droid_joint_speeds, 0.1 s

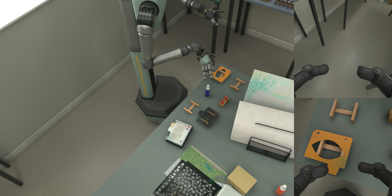R joints -9 13 -12 122 6 -79 112, 512 -225 907, 55 -5 -84, -18 -98 -6, 45, tips 0 -32 129, 23 98 133, 0 31 131, -23 103 129. L joints -6 52 -30 128 8 -52 138, 533 245 963, 82 -6 -57, -8 -100 -1, 43, tips 0 31 129, 23 -102 129, 0 -30 131, -23 -102 129. Torso joints 830. Base. Camera 531 -1508 2293, -26 55 -80, 96 23 -15

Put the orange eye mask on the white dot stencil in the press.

[0.35, -0.15, -0.09, -0.40, 0.14, -0.58, 0.18, 0.64, 0.000, 0.000, 0.000, 0.000, 0.000, 0.000, 0.000, 0.000, 0.000, 0.000, 0.000, 0.000, 0.01, -0.01, -0.01, 0.00, 0.00, -0.01, -0.01, 0.66, 0.000, 0.000, 0.000, 0.000, 0.000, 0.000, 0.000, 0.000, 0.000, 0.000, 0.000, 0.000, 0.000, 0.000, 0.000, 0.00]
